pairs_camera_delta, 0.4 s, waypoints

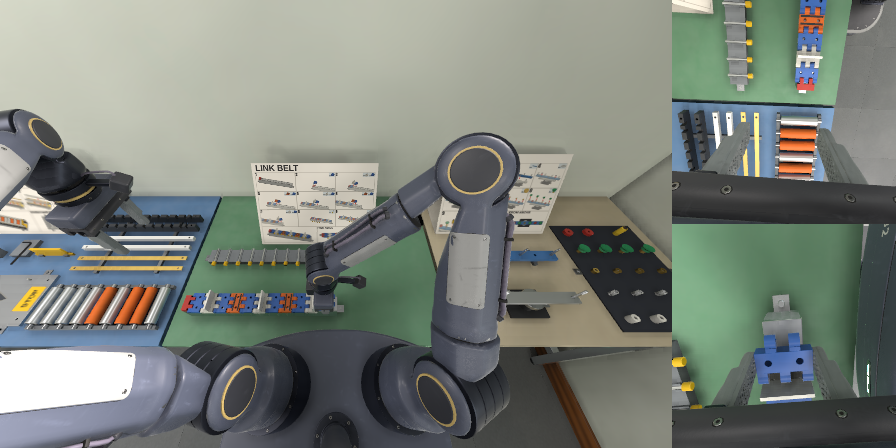R -29 217 651, 1 60 80, 0 80 -60, 55. L -438 21 484, 0 60 80, -4 80 -60, 67. Base. Head 0 53. Camera 740, 0 -60 -80

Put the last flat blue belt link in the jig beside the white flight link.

R: position x=+0 y=+2 z=+3 rotation rx=+0.1 ry=+0.0 rz=+0.2 grip=-11 | L: position x=+0 y=+0 z=-1 | base forward=+0 left=+0 turn_left=+0.0 | head pan=+0.2 tilt=-0.1
